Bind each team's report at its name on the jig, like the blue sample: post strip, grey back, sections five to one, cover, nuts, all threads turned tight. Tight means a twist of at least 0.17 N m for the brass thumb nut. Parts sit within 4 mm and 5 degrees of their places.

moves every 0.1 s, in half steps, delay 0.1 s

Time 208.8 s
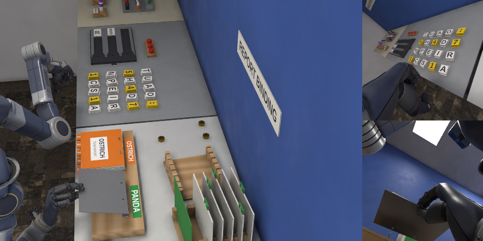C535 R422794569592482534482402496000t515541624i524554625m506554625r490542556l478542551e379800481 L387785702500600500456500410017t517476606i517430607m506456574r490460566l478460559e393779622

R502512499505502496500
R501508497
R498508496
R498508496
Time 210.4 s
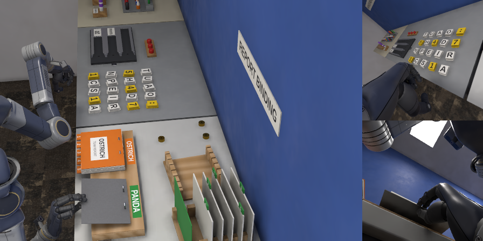C535 R423806569592478532479403493000t515541624i524554625m506554625r490543556l478542550e393802490 L388785702500600500456500410017t517476606i517430607m506456574r490460566l478460559e393779622

hold
hold
R500500496
hold
hold
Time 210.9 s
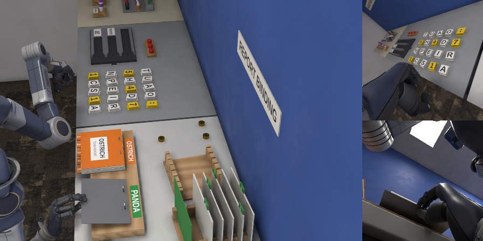C535 R423806569592478532479403493000t515541624i524554625m506554625r490543556l478542550e393802490 L388785702500600500456500410017t517476606i517430607m506456574r490460566l478460559e393779622

hold
Rt501506498i499496498m500497498
R496498497t500499500i500499500m500499500
R494498496t500498500i500502500m500502500
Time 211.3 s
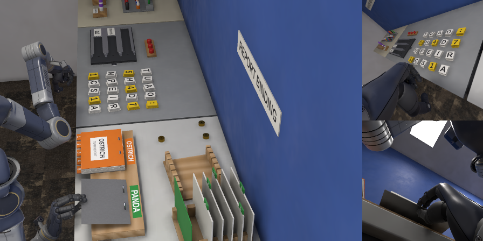C535 R423806569592478532479403493000t515540624i524554625m506554625r490543556l478542550e393802490 L388785702500600500456500410017t517476606i517430607m506456574r490460566l478460559e393779622

R489500496t500497500i500503500m500503500
R488500497t500497500i500504500m500504500
R487502495t500496500i500504500m500505500r500499502l500499501e499500503
R488504495i500503500r500498506l501498505e495500503
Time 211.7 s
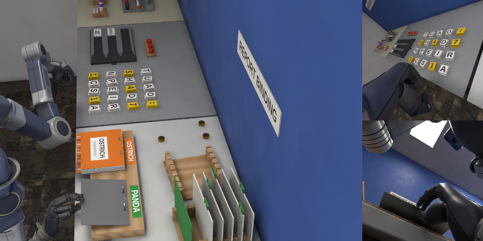C535 R421806569592478532479403493006t515536624i524558626m506558625r490543556l478542550e393802490 L387785702500600500456500410017t517476606i517430607m506456574r490460566l478460559e393779622

R491502495m500502500r500499504l500499504e494500501
Rr500499503l501498504
Rr500499505l500499504
R499500498l501499504
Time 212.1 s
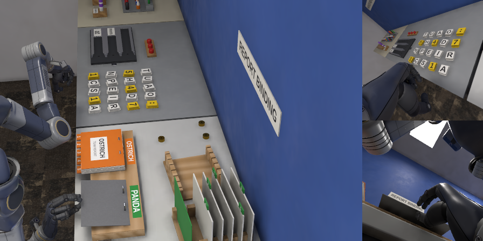C535 R419806568592478532479403493012t515533624i524560625m506560625r490541561l478539555e392802490 L387785702500600500456500410017t517476606i517430607m506456574r490460566l478460559e393779622

Rr500500504l500501503
Rl500500502
R496498497498500501500r500500501l500500501
R494498496495496504500
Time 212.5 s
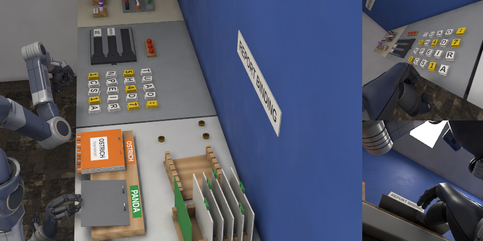C535 R419806568592478532479403493012t515533624i524560625m506560625r490540565l478539559e393802490 L388785702500600500456500410017t517476606i517430607m506456574r490460566l478460559e393779622

R488500495491490509500
R481500494486486511500
R475498490483484515500
R468496489482480518500
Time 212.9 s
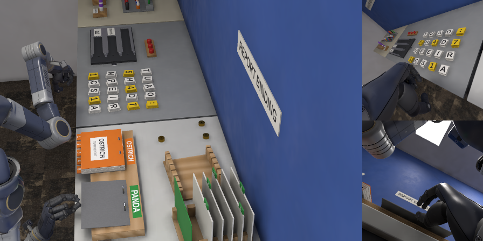C535 R416807568590488541486401501012t515533624i524560625m506560625r490540566l478539559e390801483 L388785702500600500456500410017t517476606i517430607m506456574r490460566l478460559e393779622

R467492492483482519500
R478484495485498523500
R496472497485512528500
R529456499483522533500
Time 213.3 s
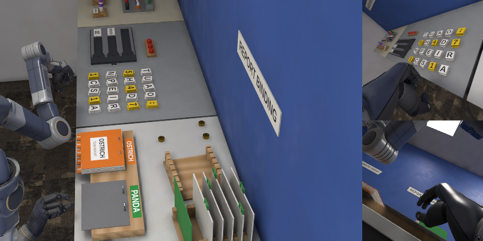C535 R411805567588509547503401513012t515533624i524560625m506560625r490540566l478539559e385798470 L387785702500600500456500410017t517476606i517430607m506456574r490460566l478460559e393779622

R555444500483524539500e489496487
R577440498487522537500
R591440496490518534500
R601442493493516532500
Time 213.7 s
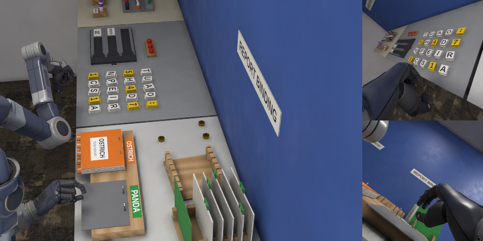C535 R425794567588538529533408521012t515533624i524560625m506560625r490540566l478539559e383797468 L388785702500600500456500410017t517476606i517430607m506456574r490460566l478460559e393779622

R605446491496514529500
R607450490497512526500
R608452490497512526500
R612454488499510525500
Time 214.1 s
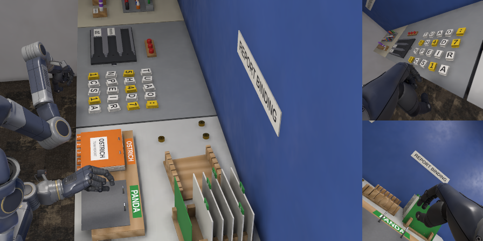C535 R447784565579558519555419520012t515533624i524560625m506560625r490540566l478539559e381799473 L388785702500600500456500410017t517476606i517430607m506456574r490460566l478460559e393779622

R614456487499508525500
R613458485499508525500
R614460482501508524500
R615464480501508524500
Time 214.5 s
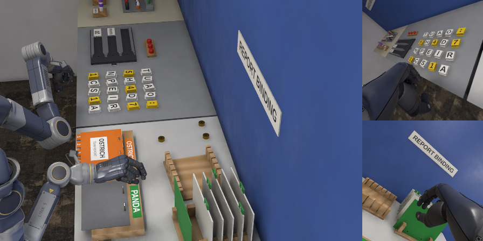C535 R471775563568572514570431517012t515533624i524560625m506560625r490540566l478539559e389802489 L388785702500600500456500410017t517476606i517430607m506456574r490460566l478460559e393779622

R615468480501506524500
R616470477502504523500
R617472476503504525500
R618476474502502526500
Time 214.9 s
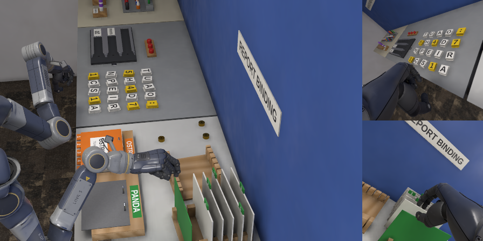C535 R496769559554583513582444514012t515533624i524560625m506560625r490540566l478539559e408799506 L388785702500600500456500410017t517476606i517430607m506456574r490460566l478460559e393779622

R619480471503500525500
R620486468504498527500
R617494465505496529500
R610504466508492530500
